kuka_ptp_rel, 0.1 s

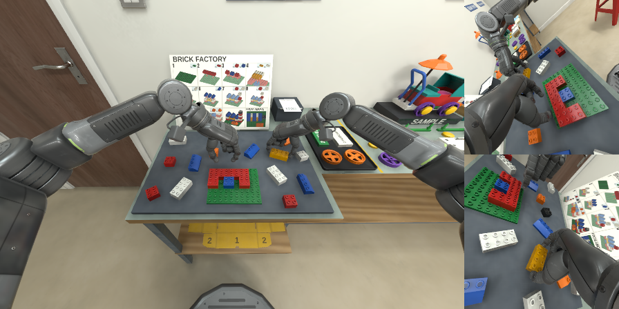R joints 93 46 -75 86 102 -66 -33, 582 -175 35, 0 0 -100, 37 93 0, 39, tips 15 9 124, 15 83 125, 6 44 72, -10 41 64, -22 39 58. L joints 98 32 -75 94 104 -69 -26, 506 20 84, 1 0 -100, -4 100 0, 23, tips 15 -21 124, 16 -72 125, 7 -44 69, -10 -42 61, -22 -40 55. Torso joints 157. Base. Head 0 34. Camera 185 -1 434, 69 0 -72, 0 -100 0

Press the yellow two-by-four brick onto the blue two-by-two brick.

R: PTP_REL {A1 0.70, A2 -0.19, A3 0.26, A4 0.73, A5 0.18, A6 -0.73, A7 0.81}
R: GRIP(23.8)
R: SET_middle({middle_x 0.0, middle_y 0.1, middle_z -1.4})
R: SET_ring({ring_x 0.0, ring_y 0.0, ring_z -1.4})
L: PTP_REL {A1 -0.19, A2 0.78, A3 0.72, A4 -4.45, A5 1.32, A6 -2.03, A7 -4.75}
L: GRIP(41.1)
L: SET_thumb({thumb_x 0.0, thumb_y 5.5, thumb_z 0.0})
L: SET_index({index_x 0.3, index_y -5.2, index_z 0.0})
L: SET_ring({ring_x 0.0, ring_y -0.2, ring_z 1.2})
L: SET_little({little_x -0.2, little_y 0.2, little_z 1.1})
